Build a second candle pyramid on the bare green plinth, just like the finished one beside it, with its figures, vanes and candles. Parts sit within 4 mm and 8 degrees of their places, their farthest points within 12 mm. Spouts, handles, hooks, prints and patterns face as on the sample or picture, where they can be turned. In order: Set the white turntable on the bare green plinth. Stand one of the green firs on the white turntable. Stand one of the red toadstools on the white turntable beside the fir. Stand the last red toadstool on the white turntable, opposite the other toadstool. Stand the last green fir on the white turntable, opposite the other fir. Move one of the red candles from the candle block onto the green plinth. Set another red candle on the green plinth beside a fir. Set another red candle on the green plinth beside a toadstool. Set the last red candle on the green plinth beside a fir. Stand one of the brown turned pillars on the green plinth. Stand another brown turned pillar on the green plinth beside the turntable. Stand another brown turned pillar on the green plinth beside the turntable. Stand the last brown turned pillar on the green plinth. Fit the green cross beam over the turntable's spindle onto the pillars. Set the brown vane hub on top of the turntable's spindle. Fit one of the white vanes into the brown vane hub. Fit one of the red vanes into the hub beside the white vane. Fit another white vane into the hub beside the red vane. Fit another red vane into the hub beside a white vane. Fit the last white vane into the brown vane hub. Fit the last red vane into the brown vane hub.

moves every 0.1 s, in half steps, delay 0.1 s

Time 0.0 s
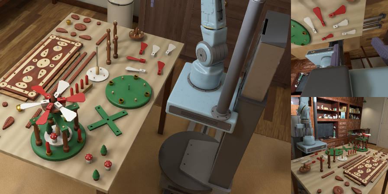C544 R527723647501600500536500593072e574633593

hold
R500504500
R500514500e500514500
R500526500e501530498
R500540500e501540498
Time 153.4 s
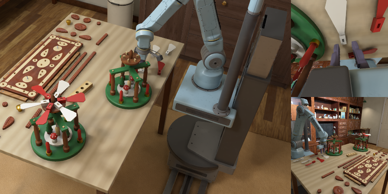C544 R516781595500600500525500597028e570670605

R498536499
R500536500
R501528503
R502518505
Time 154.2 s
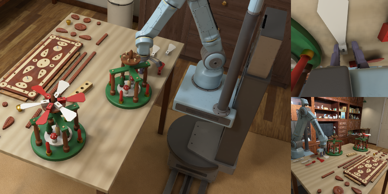C544 R516791596500600500525500597028e563673604

hold
hold
hold
hold
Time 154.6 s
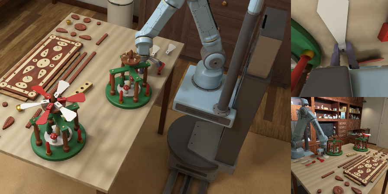C544 R516791596501600500525500597015e563673604

hold
hold
hold
R500488500
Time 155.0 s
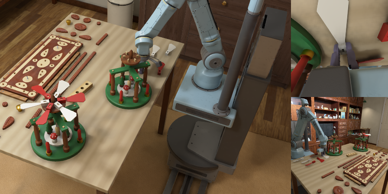C544 R516791596501600500525500597015e562673604

R497470501
R486446503500496500500
R473426505500494500500
R458408499501490498500
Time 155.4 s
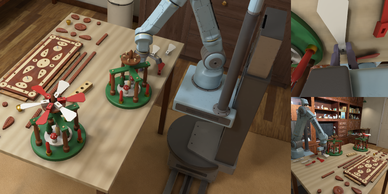C544 R515784596501600500524500597015e567671605

R448396491499484497500
R446392480500480496500
R448394468500478496500
R449396453500478496500
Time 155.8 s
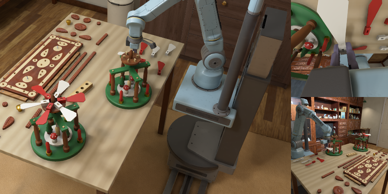C544 R505762594502600500514499599015e572669605

R451398443500478496500
R456406428500476496500
R464416418500478496500
R479436407499480497500
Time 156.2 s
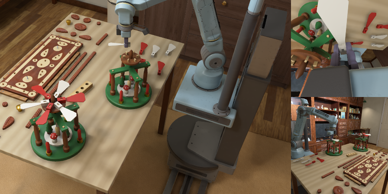C544 R494740582506600501497499600015e568671602

R489454398499482497500
R501482404501488498500
R506502421501492498500
R508514450
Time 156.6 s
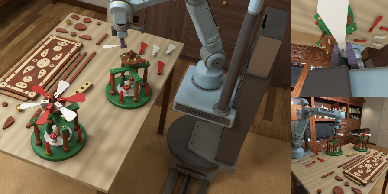C544 R491729562507600502485499599015e562674595

R504520478
R501512492
hold
R500500500
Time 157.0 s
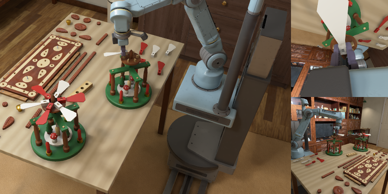C544 R492732555508600502483499599015e560676593

hold
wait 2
R500504500
R500508500
R500510500
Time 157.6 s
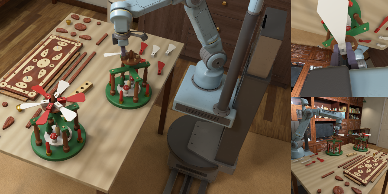C544 R492733555508600502483499599015e560676593

R500510500
R500512500
R500512500
R499512502
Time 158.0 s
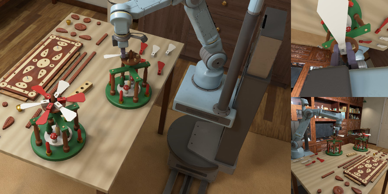C544 R492735555508600502483499599015e560676593

R499514502
R500516500
R501518498500500500500
R500518500
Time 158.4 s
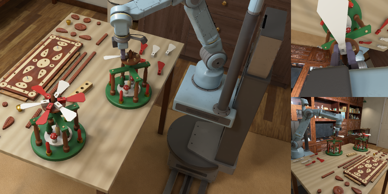C544 R492737555507600502483499599015e560676593

R500518500
R500516500
R500514500
hold
hold
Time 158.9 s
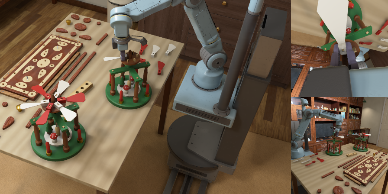C544 R492738555507600502483499599015e559676593

R500506500
R500500500499500502500
R502498501498500510500
R504496501496502518500
R503498499498502512500
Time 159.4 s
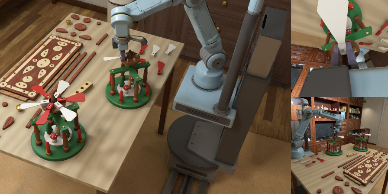C544 R492738555504600502483499599015e561675593

hold
R497502497501500498500
R498502499500500500510
R500500500500500500506
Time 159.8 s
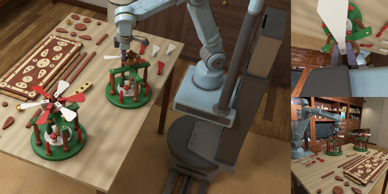C544 R493738555500600501484499599015e563674593

hold
hold
hold
hold
R499488497
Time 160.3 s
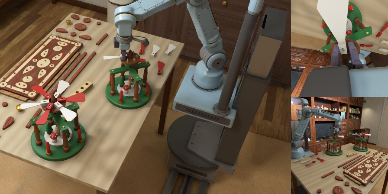C544 R493738555500600501484499599021e563674593

R500476496
R499472502
R494474517500500500507
R485486546500504500500
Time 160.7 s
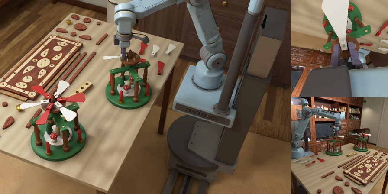C544 R492734555499600501484499599021e564674593

R480500571500508500500
R487524591500514500500
R499544600500520500500
R516562600500524500500
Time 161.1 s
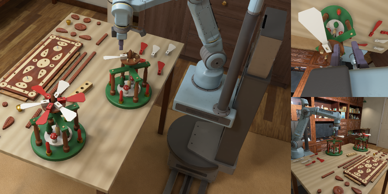C544 R489734569500600501490499599028e565673598

R529576594500526500500
R540580583500526500500
R546584577500526500500
R551586575500528500500
